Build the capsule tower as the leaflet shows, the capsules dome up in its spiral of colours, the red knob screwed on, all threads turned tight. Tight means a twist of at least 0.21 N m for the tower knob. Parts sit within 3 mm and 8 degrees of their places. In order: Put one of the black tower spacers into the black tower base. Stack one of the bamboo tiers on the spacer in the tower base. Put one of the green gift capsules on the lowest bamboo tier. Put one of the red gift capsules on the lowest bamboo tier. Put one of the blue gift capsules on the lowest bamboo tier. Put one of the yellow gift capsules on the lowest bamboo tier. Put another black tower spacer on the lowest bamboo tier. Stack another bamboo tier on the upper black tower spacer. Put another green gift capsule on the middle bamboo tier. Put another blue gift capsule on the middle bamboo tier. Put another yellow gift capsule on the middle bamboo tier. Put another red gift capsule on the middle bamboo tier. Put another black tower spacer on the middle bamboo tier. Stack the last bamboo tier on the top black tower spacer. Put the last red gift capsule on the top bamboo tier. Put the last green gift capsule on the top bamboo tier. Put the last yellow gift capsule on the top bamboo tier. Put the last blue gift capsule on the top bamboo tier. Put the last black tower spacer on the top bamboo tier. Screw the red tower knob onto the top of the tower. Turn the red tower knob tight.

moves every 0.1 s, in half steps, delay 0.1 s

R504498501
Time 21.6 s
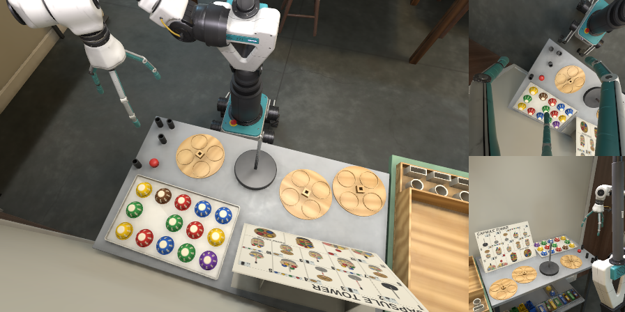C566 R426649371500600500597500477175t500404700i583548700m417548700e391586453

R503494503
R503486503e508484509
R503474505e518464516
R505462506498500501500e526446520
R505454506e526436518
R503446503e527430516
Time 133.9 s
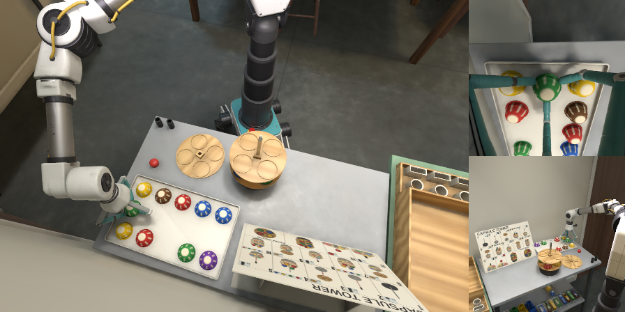C566 R413717305500600500575500567048t500471668i527516670m473516670e404605386

R501496502
hold
R501492502
R503476503
R505458504
R516448501
R534448499
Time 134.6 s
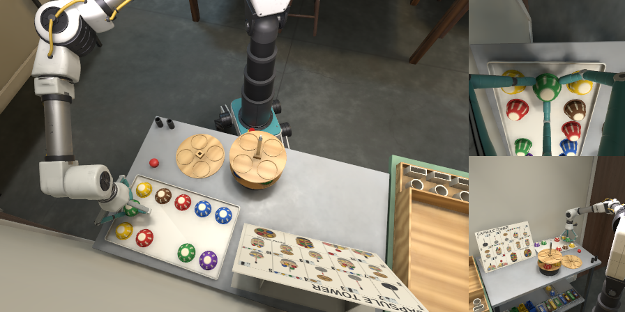C566 R413714305499600500575500567048t500471668i527516670m473516670e404604386

R564454495
R591458493
R615462491501500498500
R627464493501502498500
R631464494
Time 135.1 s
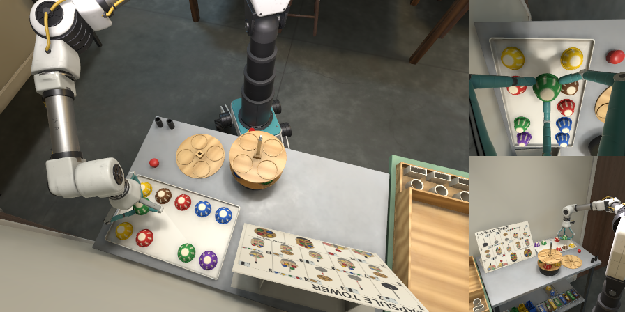C566 R427705303500600500575500567048t500471668i527516670m473516670e404601385

R633466494e536500456
R633466494
R633468494
R632468496500502500500
R634468497
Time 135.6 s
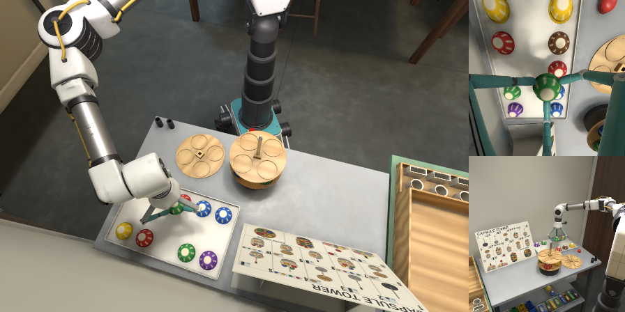C566 R458697302500600500575500566048t500471668i527516670m473516670e414602374

R634468499t500506499i488495495m512496496
R633468501
R632468505
R631470507500498500500
R632470511
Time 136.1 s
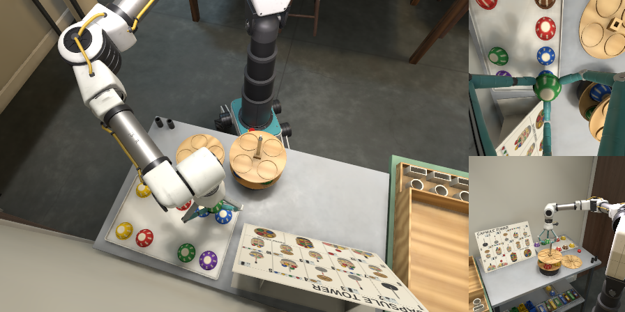C566 R487691301500600500576500565048t500471669i527516670m473516670e427603363

R633470515500496500500e571500456
R631472523500494500500e572496458
R628472533498492499500e571496462
R624474546498488499500e565498469
R615474562501482498500
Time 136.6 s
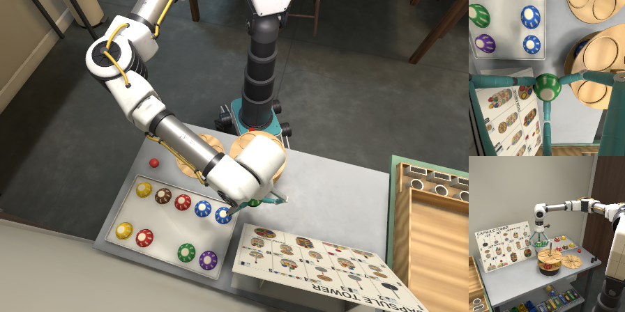C566 R513686304500600500574500568048t500471669i527516670m473516670e440603355

R599476583501474498500
R579478602500468500500
R549482618500462500500
R526486628500458500500
R504492624501460498500
